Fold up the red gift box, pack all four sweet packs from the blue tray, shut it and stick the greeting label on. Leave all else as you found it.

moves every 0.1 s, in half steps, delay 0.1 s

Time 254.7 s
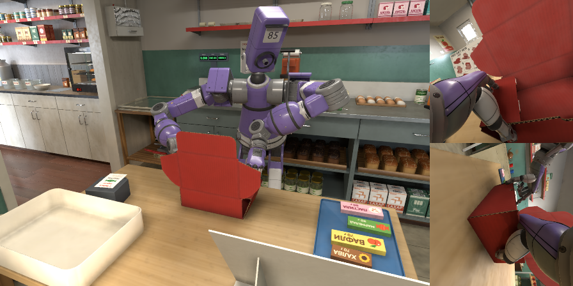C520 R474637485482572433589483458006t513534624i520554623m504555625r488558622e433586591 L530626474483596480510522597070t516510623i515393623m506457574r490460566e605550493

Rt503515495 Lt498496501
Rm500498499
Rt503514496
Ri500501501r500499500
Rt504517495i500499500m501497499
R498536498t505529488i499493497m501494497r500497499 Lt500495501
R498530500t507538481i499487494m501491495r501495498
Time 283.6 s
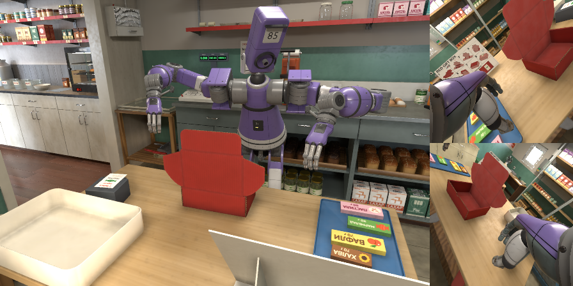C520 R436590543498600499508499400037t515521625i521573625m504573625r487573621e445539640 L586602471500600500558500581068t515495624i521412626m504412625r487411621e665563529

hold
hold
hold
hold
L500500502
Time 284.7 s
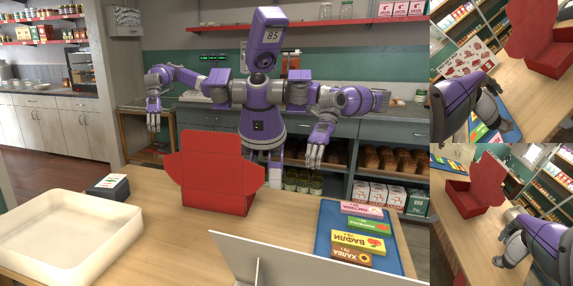C520 R436590544498600499508499400037t515521625i521573625m504573625r487573621e445539641 L586603471500600500558500581068t515495624i521412626m504412625r487411621e665563529

B510508497
B518514495
B519514495
B512509497
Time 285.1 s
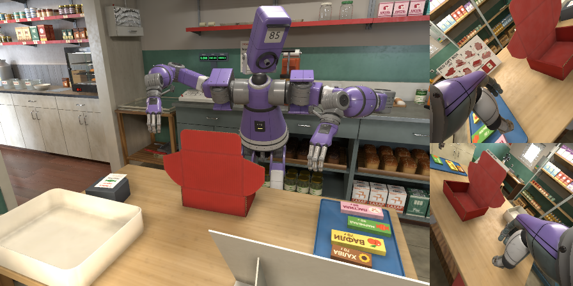C520 R439590538498600499507499400037t515521625i521573625m504573625r487573621e449539635 L588603463500600500559500581068t515495624i521412626m504412625r487411621e667563520

hold
hold
hold
hold
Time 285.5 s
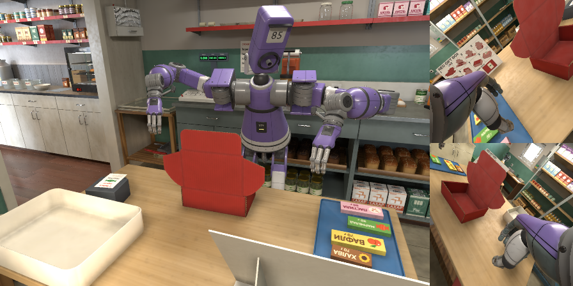C520 R439590538498600499507499400037t515521625i521573625m504573625r487573621e449539634 L588602463500600500559500580068t515495624i521412626m504412625r487411621e668563519

hold
hold
hold
hold
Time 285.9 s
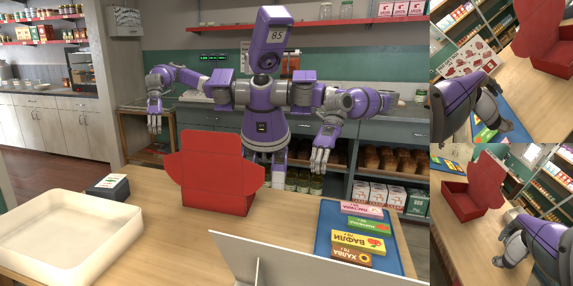C520 R439590537498600499507499400037t515521625i521573625m504573625r487573621e449539634 L588602463500600500559500580068t515495624i521412626m504412625r487411621e668563519

hold
L518510482500496500500t500501500i500499500m500499500r500499500
L540520461500492500500
L564530440500488500500r500499500
L579538423500486500500
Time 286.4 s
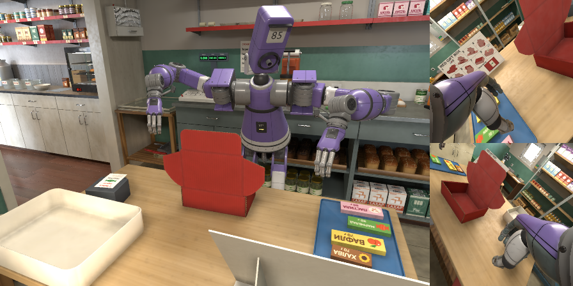C520 R439590537498600499507499400037t515521625i521573625m504573625r487573621e449539634 L594605457500600500556500583069t515495624i521411626m504411625r487411621e669563521

L586544415500484500500
L588546414500484500500
L582556419498486500500
L568568432498488500500
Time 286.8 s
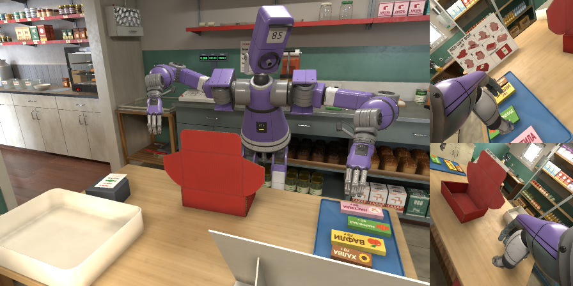C520 R439590537498600499507499400037t515521625i521573625m504573625r487573621e449539634 L612615439500600501546499589069t515496624i521411626m504411625r487410621e668566520

L540570461498492500500
L515562485
L502536498
L498512500
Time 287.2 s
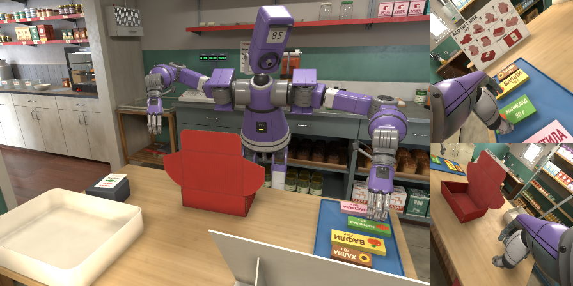C520 R439590537498600499507499400037t515521625i521573625m504573625r487573621e449539634 L620629432500600500542500591069t515496624i521411626m504411625r487410621e666570518

hold
hold
hold
hold
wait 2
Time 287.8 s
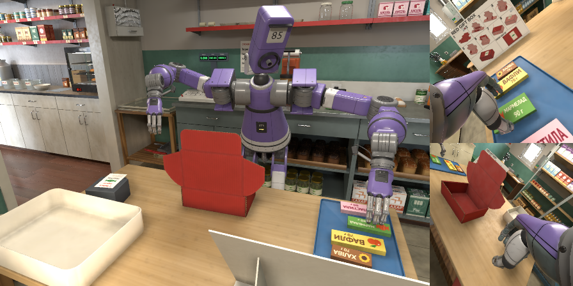C520 R439590537498600499507499400037t515521625i521573625m504573625r487573621e449539634 L620629432500600500542500591069t515496624i521411626m504411625r487410621e666570518

hold
L498520502500502500500e497498494
L498542502500504500500
L500552500500504500500
L502552500500504500500
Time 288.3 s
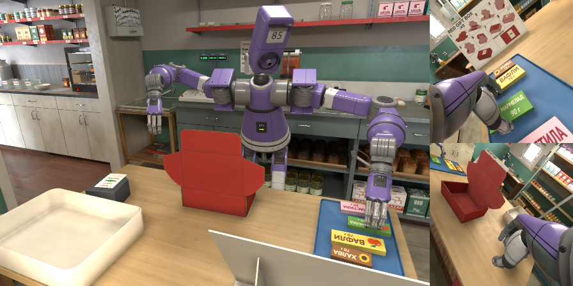C520 R439590537498600499507499400037t515521625i521573625m504573625r487573621e449539634 L619636432500600500544500590069t515496624i521411626m504411625r487410621e665571517

L500532502
hold
hold
hold
Lt500494500i500504500m500505500r500505500
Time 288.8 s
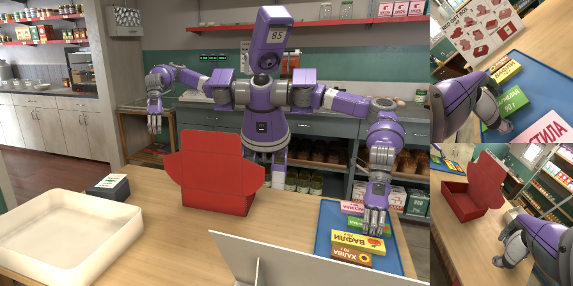C520 R439590537498600499507499400037t515521625i521573625m504573625r487573621e449539634 L619640432500600500545500589069t515496624i521411626m504411625r487410621e665572517

hold
Lt500494500i500504500m500505500r500505500
Lt500495500i500504500m500505500r500505500
Lt500495500i500504500m500505500r500505500
